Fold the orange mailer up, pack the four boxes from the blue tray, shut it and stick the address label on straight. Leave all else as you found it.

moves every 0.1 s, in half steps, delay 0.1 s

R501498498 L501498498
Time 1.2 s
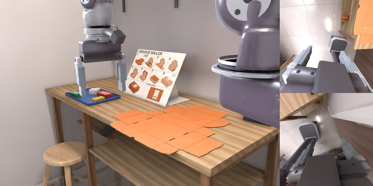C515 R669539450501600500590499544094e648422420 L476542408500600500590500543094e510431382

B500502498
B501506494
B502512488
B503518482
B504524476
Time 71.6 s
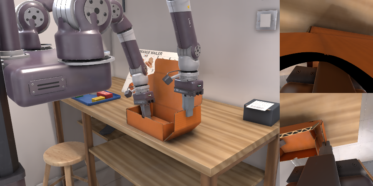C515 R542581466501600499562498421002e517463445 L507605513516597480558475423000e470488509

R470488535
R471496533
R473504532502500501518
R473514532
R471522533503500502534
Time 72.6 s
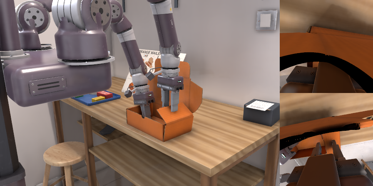C515 R528582484500600500562500421038e507465455 L507605513516597480558474423000e470488509

R479530524500500500503
R485530519
R489530514
R494534508
R495534503
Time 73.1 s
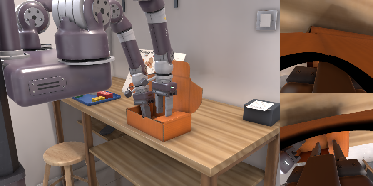C515 R523590490500600500562499421041e504474461 L507605513516597480558474423000e470488509

R497522500
hold
hold
hold
R506514489502460501500
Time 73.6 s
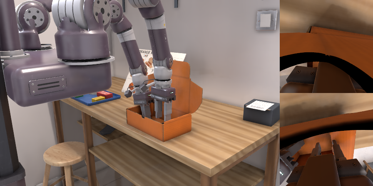C515 R522594491500600500562500421041e504476461 L507605513516597480558474423000e470488509

R508526481502420501479
R507528475500398500500
R504522472498392499483
R501514470491390498500
R498506473482390494500
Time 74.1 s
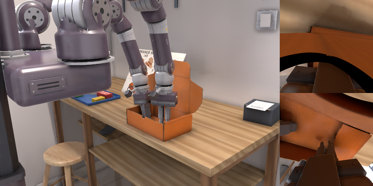C515 R524599485501600500599499485014e506480460 L507605513516597480558474423000e470488509

R497500475475390486500
R502496478475398480500
R512492491482430471500
R522488507496470463528
R530478516511498463500
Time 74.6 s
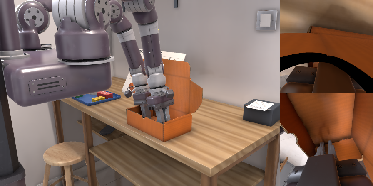C515 R524599481520597489579491561014e499480462 L507605513516597480558474423000e470488509

R535470514522514466540
R535466504524522473528
R534466499523526480534
R529476489519526489500
R519492479514522495500
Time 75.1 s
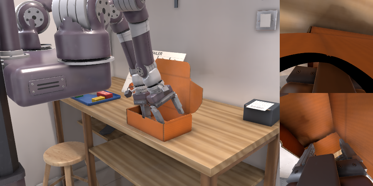C515 R532592484544590500579462549094e493479455 L507605513516597480558474423000e470488509

R515504481504508498500 L495514496
R510514485496494499500 L494514498
R510518485490486500500
R512520481490486497500 L493514499
R512520481491488498500
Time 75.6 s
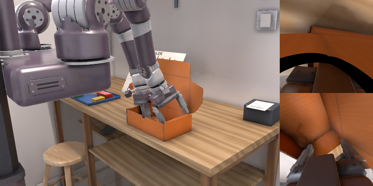C515 R534592482544590502581459543094e494479453 L507605513516596479558473423000e470489509

R510522480491488498500
R510526480491490498500
R510530480490490500500
R509534482490492503500
R509534482491496505500
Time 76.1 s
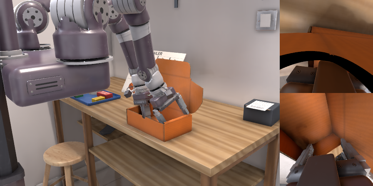C515 R535594481548588504575458551094e494482452 L507605513517596479558473423000e470489509

R508534483
hold
hold
hold
R499498489496508512500 L494514498
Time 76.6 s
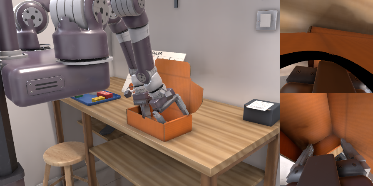C515 R535595481549587504573456552094e493483452 L507605513517596479558473423000e470489509

R492466494499518514500 L495510496
R487430495497530523500 L495490496
R479410491493542532500 L495464496
R475414486496562540500 L498428496
R477432474504580541500 L497404498
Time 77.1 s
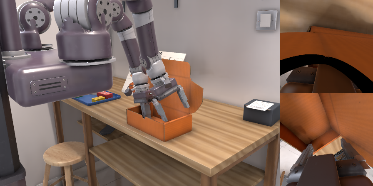C515 R533583480537593494587467537094e496469454 L507602513516597479558474423000e470485508

R496456444512584530500 L492392507
R517476410516578518500 L482398519500498500540
R529484388517576511500 L460426545500490503540
R532484385517578508500 L437456567501482506540
R527486394515572507500 L422474584499476507540
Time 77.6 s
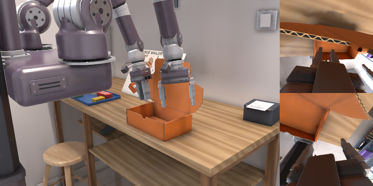C515 R535572463509599490594489469094e507454444 L503578518517597481561474425040e463464508

R526488406512566507500 L413478589501474508500
R522490423511554506500 L406480584502474507500
R518490441508540503500 L401484578502474507500
R509494466504522501500 L396492568502474507500
L389498560504474508500
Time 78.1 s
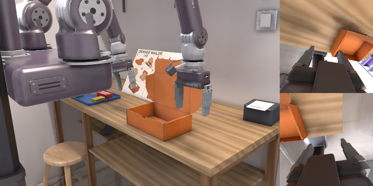C515 R542569440500600500564500423094e516449425 L478573540516598485578478442080e445457522

L384504551504474508500
L381510544501474508500
L381510542502472507500
R500500497 L380510540504472508500
L378510539504474508500
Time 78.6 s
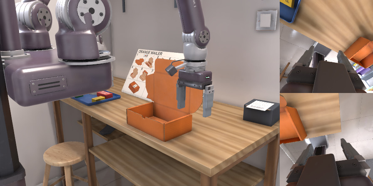C515 R542569440500600500563500422094e516449425 L451574552514598489590483460080e431456528

L378512539503474510500
L380512540503474510500
L381512539502474507500
L380510540502474507500
R500498497 L381510539504472508500
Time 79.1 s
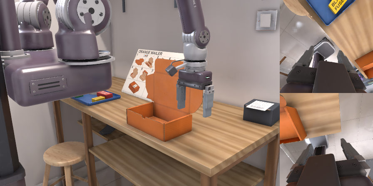C515 R542569440500600500563500422094e516449425 L417578563511599494598488484080e408460535

L381510539503472510500
L381510539503474510500
L380510540504474508500
L378512539504474508500
L379512537502472507500
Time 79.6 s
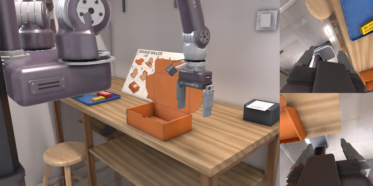C515 R542569439500600500563500422094e516449425 L389580573507600497600493506080e394465537

L382510537501474508500
L392508535504476508500
L404506532504478508500
L422506522502482507500
L441504517502488504500
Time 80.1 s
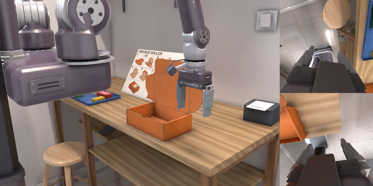C515 R542569439500600500563500422094e516449425 L359583582502600499596499529080e378477538

L465502508502494504500
hold
hold
hold
hold
